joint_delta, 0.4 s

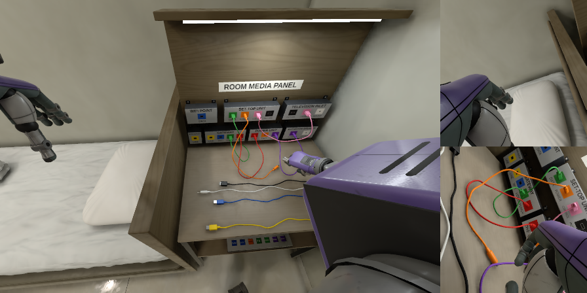R joints -27 38 35 118 49 -36 -35, 317 -477 873, 27 -38 -88, 93 35 13, 14, tips 17 27 106, 17 67 108, 6 44 74, -10 40 66. L joints 98 45 -50 122 63 -107 61, 468 152 1187, 0 0 -100, -100 0 0, 96, tips 15 12 123, 21 -106 124, 4 -106 125, -13 -107 122. Torso joints 484. Base. Head -27 46. Camera 130 -36 1377, 62 -31 -72, -45 -89 0

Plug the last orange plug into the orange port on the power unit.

R595415518505386397653501t500500500i500500500m500500500r500500500 B500500500
